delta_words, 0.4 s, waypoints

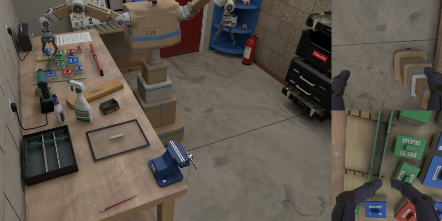R -821 965 1819, -4 100 -3, 91 5 41, 14, tips 0 -16 146, 0 15 147. L 424 817 1803, 0 100 0, -92 0 -38, 126, tips 0 75 146, 0 -74 147. Base. Camera 1965, 1 63 78, 100 -2 0

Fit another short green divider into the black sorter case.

R left 23 down 54 away 26 cw 9 tipleft 1 open 1t500500500i500500500 L right 0 tipaway 0 B499500500
